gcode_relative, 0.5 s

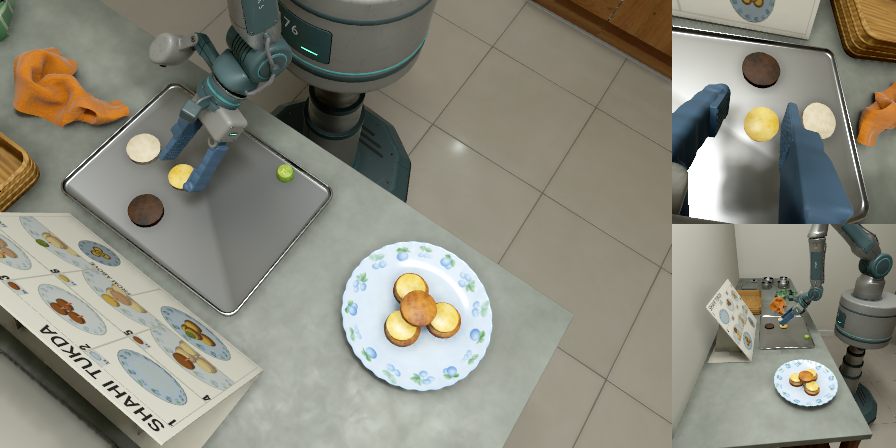R 508 18 878, 64 -24 -73, -26 -96 9, 58. Camera 761 487 1745, -36 -19 -91, -63 77 8

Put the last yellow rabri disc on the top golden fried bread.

G91 G1 X1.0 Y-8.2 Z-6.2 A-0.2 B0.2 C-0.7 S58.0
